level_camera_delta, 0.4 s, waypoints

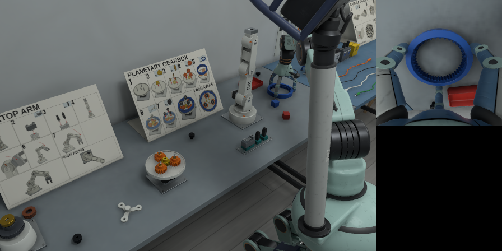R 472 786 1434, 0 100 1, -100 0 2, 125, tips 0 -71 147, 61 35 147, -61 34 147. Base. Camera 1586, -1 58 82, 100 1 0

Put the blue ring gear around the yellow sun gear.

R500451498503500501485t500511502i484492502m516492502 B500500500
